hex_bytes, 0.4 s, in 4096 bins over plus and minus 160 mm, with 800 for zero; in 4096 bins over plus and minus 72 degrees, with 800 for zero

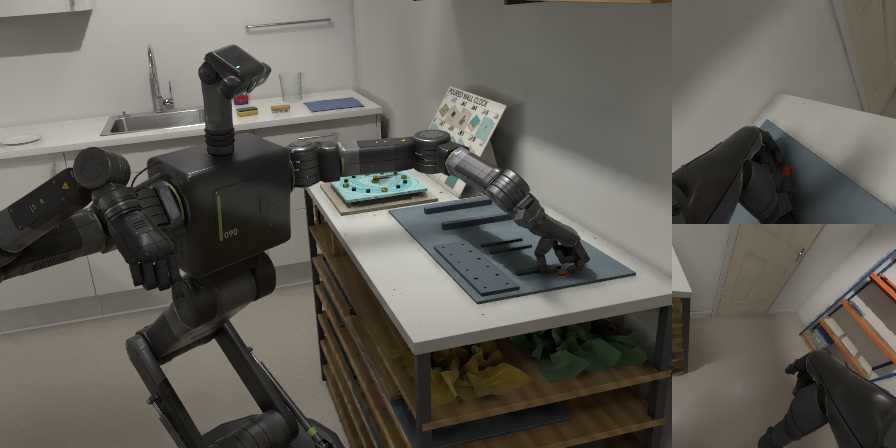R -317 460 947, 0 100 1, 69 0 -72, 65, tips 15 -9 124, 15 99 126, 7 44 74, -10 40 66, -21 39 60. L 447 635 1270, 7 100 -1, -98 7 17, 10, tips 18 -30 107, 18 -65 108, 6 -44 74, -10 -40 66, -21 -39 59. Base. Camera 645, -3 36 93, 100 7 0

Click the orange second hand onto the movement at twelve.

7FE7FA7FE80080080053980080080080080080080080080080080080080080080080380F8508007FF7F8E58800800800800800800800800800800800800800800800800800800
